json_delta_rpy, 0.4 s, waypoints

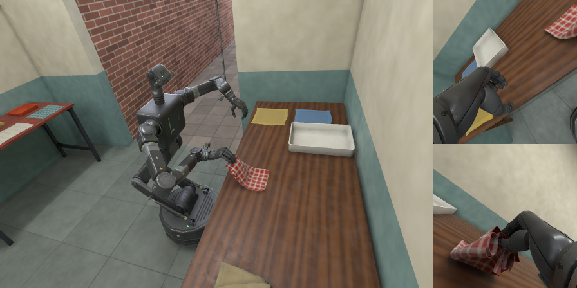R 498 -139 141, 84 0 -55, 55 0 84, 0, tips 17 35 126, 22 51 126, 2 47 125, -12 45 120, -27 49 109. L 439 229 203, -8 4 -100, -99 9 8, 43, tips 15 -18 124, 21 -76 126, 4 -76 126, -13 -76 122, -28 -78 109. Base. Camera 829 -1100 986, -33 75 -58, 94 31 -13

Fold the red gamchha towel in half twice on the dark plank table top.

{"right": {"position": {"x": 42.8, "y": 5.0, "z": 51.7}, "rotation": {"roll": 0.2, "pitch": 5.2, "yaw": 0.1}, "thumb": {"thumb_x": 2.6, "thumb_y": 40.6, "thumb_z": -20.2}, "index": {"index_x": -2.7, "index_y": -21.2, "index_z": -10.6}, "middle": {"middle_x": 3.2, "middle_y": -10.3, "middle_z": -5.8}, "ring": {"ring_x": 0.9, "ring_y": -1.5, "ring_z": -0.3}, "little": {"little_x": 0.0, "little_y": 0.5, "little_z": 0.5}}, "left": {"position": {"x": 0.2, "y": 0.0, "z": 0.0}, "thumb": {"thumb_x": 0.1, "thumb_y": 0.2, "thumb_z": 0.0}, "index": {"index_x": 0.1, "index_y": 0.5, "index_z": 0.0}, "middle": {"middle_x": 0.0, "middle_y": 0.7, "middle_z": 0.1}, "ring": {"ring_x": 0.0, "ring_y": -0.1, "ring_z": 0.0}, "little": {"little_x": 0.1, "little_y": 0.6, "little_z": 0.0}}}
